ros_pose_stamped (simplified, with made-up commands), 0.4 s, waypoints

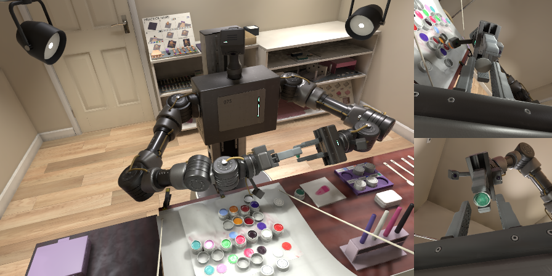R 530 2 155, 1 100 7, -71 6 -71, 42. L 535 21 152, -2 -100 -4, -70 -1 71, 26. Base. Camera 1029 -355 623, -81 17 -57, 26 96 -8
right_pose: {position: {x: 0.5300, y: 0.0019, z: 0.1553}, orientation: {x: -0.628, y: 0.264, z: 0.277, w: 0.678}}
right_gripper: {position: 0.0421}
left_pose: {position: {x: 0.5355, y: 0.0213, z: 0.1516}, orientation: {x: 0.664, y: -0.280, z: 0.258, w: 0.644}}
left_gripper: {position: 0.0262}
base: {forward: 0.0000, left: 0.0000, turn_left: 0.000}

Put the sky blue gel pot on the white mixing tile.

right_pose: {position: {x: 0.5379, y: -0.0603, z: 0.1388}, orientation: {x: -0.677, y: 0.334, z: 0.248, w: 0.607}}
left_pose: {position: {x: 0.5396, y: 0.0495, z: 0.1386}, orientation: {x: 0.765, y: -0.326, z: 0.209, w: 0.515}}
left_gripper: {position: 0.0241}
